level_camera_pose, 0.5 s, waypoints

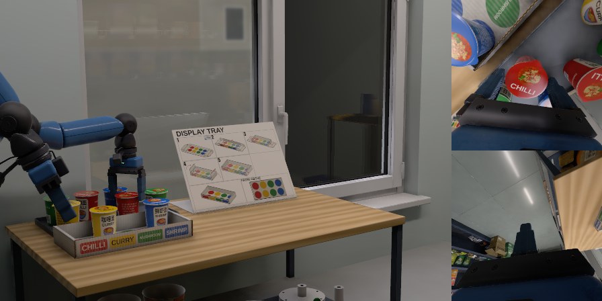R -334 334 1310, 42 90 12, -29 0 96, 0. L -316 450 1988, 0 100 0, -94 0 33, 88. Base. Camera 1357, 0 16 99, 100 2 0
R417584578542590512471500596000 L421612747500600500406500533088 B500500500

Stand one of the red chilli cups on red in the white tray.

L421613747500600500406500533076
